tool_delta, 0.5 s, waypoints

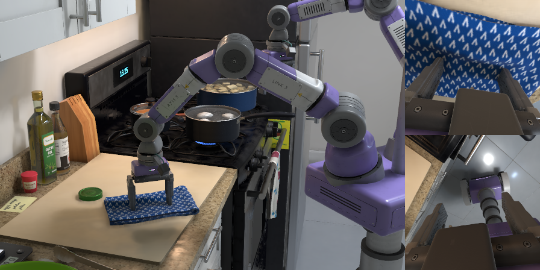R 235 459 1790, 0 100 0, 85 0 52, 94. L -141 702 1457, 0 100 0, 95 0 32, 94. Camera 731, 0 33 95, 100 0 0

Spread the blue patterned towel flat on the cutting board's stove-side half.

R500500500 L498502501500500459500
